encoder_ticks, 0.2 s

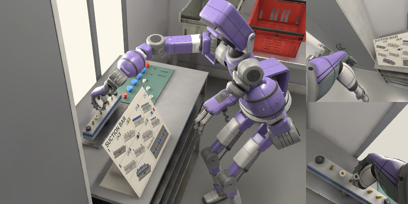R joints 117 27 -97 64 55 -77 86, 698 -222 911, 0 0 -100, 74 -67 0, 12, tips 15 33 124, 24 62 125, 6 59 125, -10 43 56. L joints 113 70 -27 103 81 -114 23, 434 388 1221, 0 0 -100, -100 0 0, 96, tips 15 12 123, 21 -106 124, 4 -106 125, -13 -107 122. Torso joints 396. Base. Camera 953 1166 2033, -28 -73 -62, -93 36 0
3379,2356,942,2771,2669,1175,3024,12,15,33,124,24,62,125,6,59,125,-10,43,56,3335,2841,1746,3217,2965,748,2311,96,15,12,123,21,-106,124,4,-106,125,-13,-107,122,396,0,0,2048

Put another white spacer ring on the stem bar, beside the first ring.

3366,2355,941,2772,2659,1183,3033,0,16,44,121,23,57,124,6,55,124,-10,42,56,3335,2841,1746,3217,2965,748,2311,96,15,12,123,21,-106,124,4,-106,125,-13,-107,122,396,0,0,2048
